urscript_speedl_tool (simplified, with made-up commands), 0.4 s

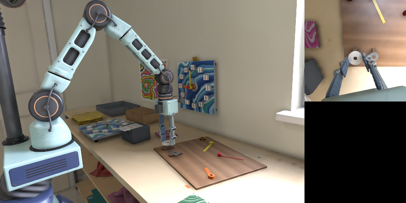R 47 346 916, 0 100 0, 60 0 -80, 48. Base. Camera 404, -1 18 98, 100 7 0

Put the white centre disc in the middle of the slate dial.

speedl(in_tool([-0.023, -0.156, -0.152, 0.00, 0.00, 0.00]), a=5)
rq_move(183)
set_base([0.000, 0.000, 0.000])
